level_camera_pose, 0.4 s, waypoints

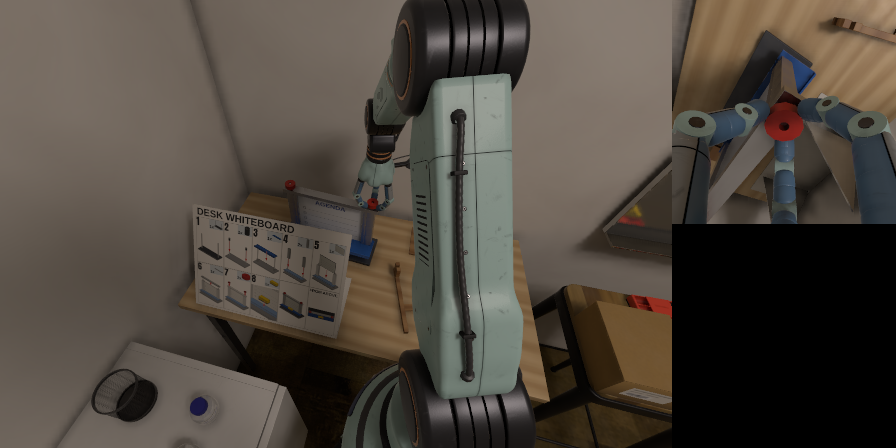R 101 573 586, 0 100 0, -26 0 -96, 28, tips 0 -22 147, 19 10 147, -18 11 147. Base. Camera 805, 0 75 66, 100 0 0
R525643396500600500474500404028t500500500i500500500m500500500 B500500500

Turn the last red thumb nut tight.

R525643396500600500427500432011t500509496i488495494m511493494
